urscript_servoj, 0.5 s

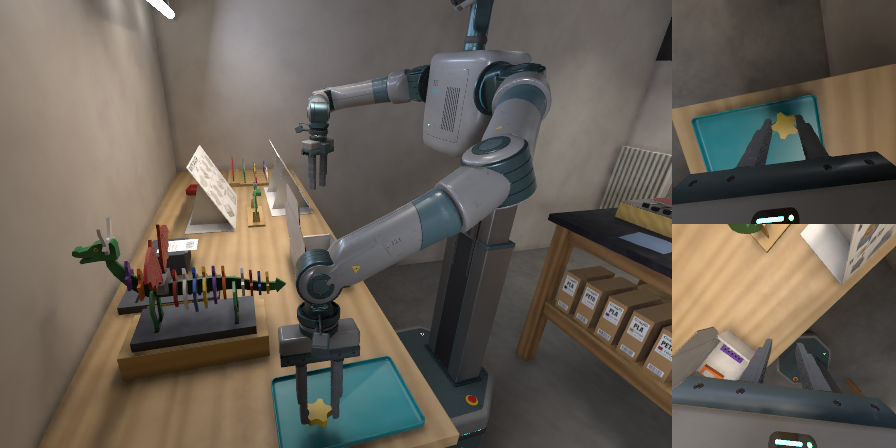R joints 73 49 -87 126 -105 89 -48, 479 -220 1091, 0 0 -100, -82 -57 0, 44. L joints 69 48 -97 52 83 -64 95, 674 579 932, 1 14 -99, 100 -7 0, 44. Torso joints 939. Base. Camera 786 983 1478, -28 -87 -40, -96 29 4
servoj([1.2787, 0.8552, -1.5140, 2.1952, -1.8273, 1.5449, -0.8419]) # right
rq_move(167) # right
servoj([1.2103, 0.8332, -1.6982, 0.9139, 1.4573, -1.1093, 1.6590]) # left
rq_move(167) # left
set_torso([0.939])
set_base([0.000, 0.000, 0.0000])

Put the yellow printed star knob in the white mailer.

servoj([1.2798, 0.8552, -1.5133, 2.1944, -1.8256, 1.5455, -0.8429]) # right
servoj([1.3659, 0.9878, -1.7279, 1.4281, 1.3508, -1.2375, 1.6974]) # left
rq_move(187) # left
set_base([0.000, 0.000, 0.0003])
